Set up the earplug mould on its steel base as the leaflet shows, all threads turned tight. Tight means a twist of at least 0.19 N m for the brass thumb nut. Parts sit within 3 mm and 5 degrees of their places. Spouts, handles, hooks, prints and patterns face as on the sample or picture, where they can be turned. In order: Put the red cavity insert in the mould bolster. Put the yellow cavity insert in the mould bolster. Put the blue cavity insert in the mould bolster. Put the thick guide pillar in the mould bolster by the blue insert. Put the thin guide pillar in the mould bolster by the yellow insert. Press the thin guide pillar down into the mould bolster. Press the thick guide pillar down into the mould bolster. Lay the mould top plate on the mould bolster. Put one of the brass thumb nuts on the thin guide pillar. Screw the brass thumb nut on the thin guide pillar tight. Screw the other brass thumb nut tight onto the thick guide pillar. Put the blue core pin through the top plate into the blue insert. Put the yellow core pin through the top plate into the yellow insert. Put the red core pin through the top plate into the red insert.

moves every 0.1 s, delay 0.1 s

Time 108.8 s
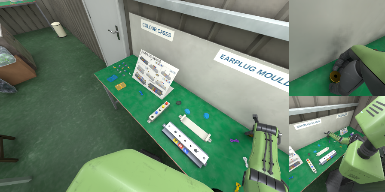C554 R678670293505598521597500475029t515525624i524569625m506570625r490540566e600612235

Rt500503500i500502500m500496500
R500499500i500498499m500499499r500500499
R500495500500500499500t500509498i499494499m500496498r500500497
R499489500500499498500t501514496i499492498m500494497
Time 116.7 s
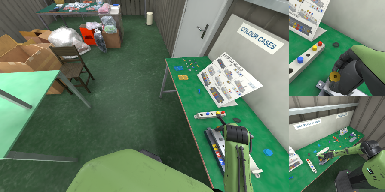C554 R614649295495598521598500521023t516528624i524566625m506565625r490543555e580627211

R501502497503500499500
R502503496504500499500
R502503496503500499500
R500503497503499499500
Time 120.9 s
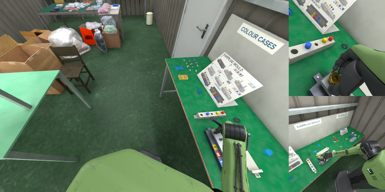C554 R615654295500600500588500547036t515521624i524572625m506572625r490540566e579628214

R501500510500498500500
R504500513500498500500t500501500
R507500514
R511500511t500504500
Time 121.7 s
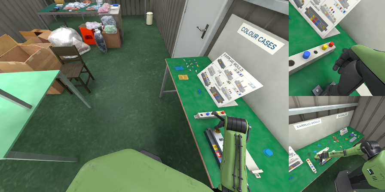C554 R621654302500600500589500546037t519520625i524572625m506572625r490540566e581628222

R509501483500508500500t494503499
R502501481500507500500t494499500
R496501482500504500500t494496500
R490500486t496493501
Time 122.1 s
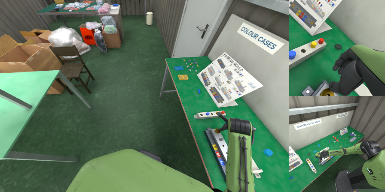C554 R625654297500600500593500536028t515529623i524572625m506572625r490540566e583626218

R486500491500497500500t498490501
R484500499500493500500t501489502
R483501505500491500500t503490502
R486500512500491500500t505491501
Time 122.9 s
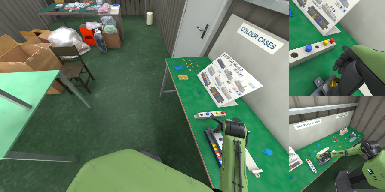C554 R617654299500600500587500549043t514514625i524572625m506572625r490540566e579629217

R513500507500503500500t501506500
R515500500500505500500t499506500
R516500494500507500500t498507499
R514500488500508500500t496507499
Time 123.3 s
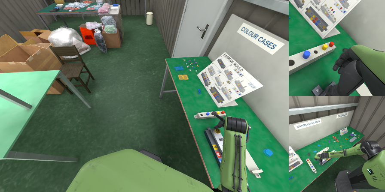C554 R621654302500600500589500546040t520517625i524572625m506572625r490540566e581628222

R509501484500508500500t493504499
R502501482500506500500t492501500
R496501482500504500500t492497500
R490501485499501500500t493494501
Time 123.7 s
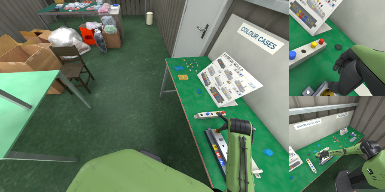C554 R625654297500600500593500536029t518529623i524572625m506572625r490540566e583626218

R485501490499497500500t495491501
R483501498500494500500t498489502
R483501505500492500500t501489501
R486500511500491500500t504491501
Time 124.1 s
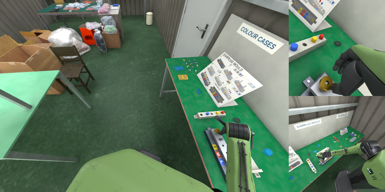C554 R620654293500600500592500539032t509525623i524572625m506572625r490540566e582627214

R490500516500492500500t507494501
R496500517500494500500t508498501
R502500517500496500500t508502501
R509500513500500500500t506505500
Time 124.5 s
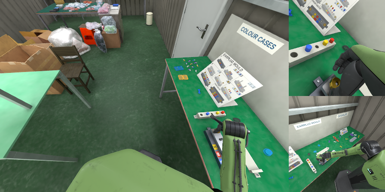C554 R617654299500600499587500549044t512513625i524572625m506572625r490540566e579629218

R514501507500503500500t503507500
R516500500501506500500t501507499
R515500494500507500500t499508499
R513501488500508500500t496507499
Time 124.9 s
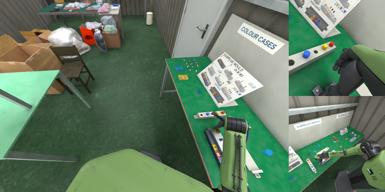C554 R621654302500600500589500546040t521517625i524572625m506572625r490540566e581628222

R509501484500508500500t493504500
R502501481500506500500t492501500
R496501482500504500500t492497500
R490501485499501500500t493494500
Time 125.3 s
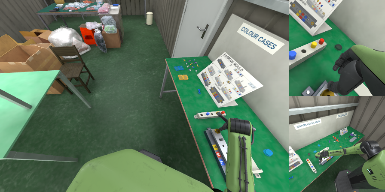C554 R625654297500600501593500536028t519529624i524572625m506572625r490540566e583626218

R485501490499497500500t495490501
R482501498500494500500t498488502
R482501504500492500500t501488502
R488500505500494500500t504491502
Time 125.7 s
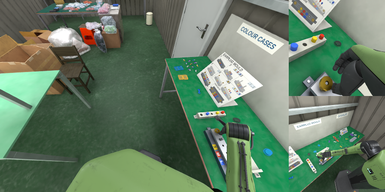C554 R620655293500600500592500539032t509525623i524572625m506572625r490540566e582627214

R495500503500497500500t506495501
Rt505499500
Rt503502500
R499500501t503504500
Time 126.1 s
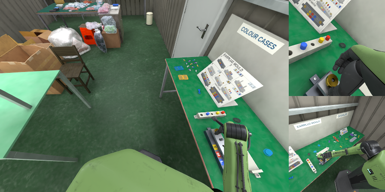C554 R618655294500600500590500544041t513516625i524572625m506572625r490540566e580628214

R497500506500498500500t503504500
R496500513500495500500t503505500
R499500517500495500500t503505499
R504500517500497500500t503507499
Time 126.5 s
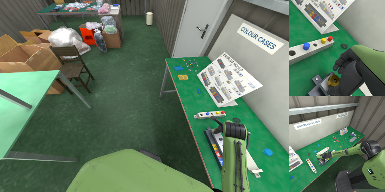C554 R616655298500600500587500548041t514516625i524572625m506572625r490540566e578629218

R511500513500500500500t503508499
R515500508500503500500t501509499
R517499500500505500500
R516499493500507499500t497507499
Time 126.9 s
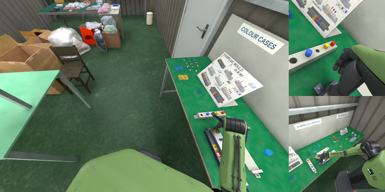C554 R620655302500600500588501548037t519520625i524572625m506572625r490540566e580628221

R513500488500508500500t496503499
R508501485500508500500t496500500
R502500483500506500500t497497500
R495500484500504500500t497495501
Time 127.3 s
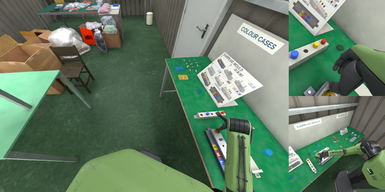C554 R625655297500600500593500537029t516528623i524572625m506572625r490540566e583626218

R490500488500500500500t498493501
R485500492500497500500t498490502
R483500499500494500500t500488502
R483500506500491500500t502488502
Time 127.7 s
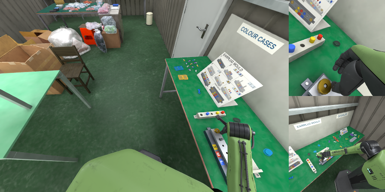C554 R622655293500600500593500537029t512529623i524572625m506572625r490540566e582626214

R487500513500491500500t504491501
R491500517500492500500t506495501
R498500518500494500500t505499500
R504500516t504503500
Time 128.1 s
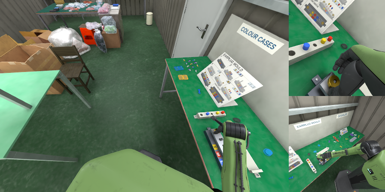C554 R617655297500600500588500548042t513515625i524572625m506572625r490540566e579628216

R509499512500500500500t503505500
R513500507500503500500t501507500
R516500500500506500500t499507500
R516500494500507500500t497508499
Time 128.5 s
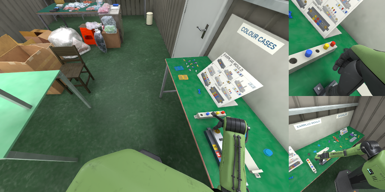C554 R620655302500600500588500548042t519515625i524572625m506572625r490540566e580628222

R513500488500508500500t495507499
R508501483500508500500t493505499
R502501481500506500500t493501500
R495501482500504500500t493497500
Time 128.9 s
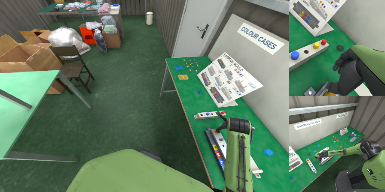C554 R625654298500600500593500538031t519526624i524572625m506572625r490540566e583626220

R489501486500500500500t494494500
R485501492500497500500t497492501
R483500499500494500500t499490501
R483500505500492500500t502490502
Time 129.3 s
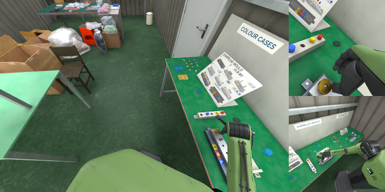C554 R622655293500600500593500537029t510528623i524572625m506572625r490540566e582626214

R489500506500493500500t505491502
R494500504t508493501
Rt508498501
hold
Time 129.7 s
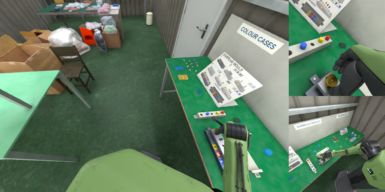C554 R618655295500600500590500544041t512517625i524572625m506572625r490540566e580628214

Rt504503500
R497499500500496499500t502504499
R493498500499491497500t502505499
R492498500497486495500t501504499
